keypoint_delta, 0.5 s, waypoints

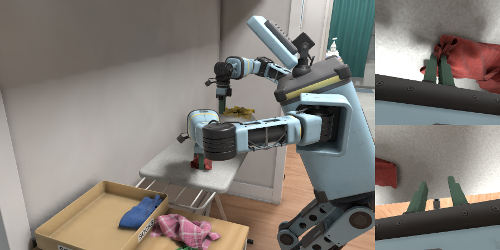R 175 434 1490, 0 100 -1, 31 1 95, 39. L 54 570 1137, 1 99 13, 15 -13 98, 6. Base. Camera 1466, 0 33 95, 100 1 0

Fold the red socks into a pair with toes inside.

R504500515501500501500500501 L500491507502502492503500502 B500500500
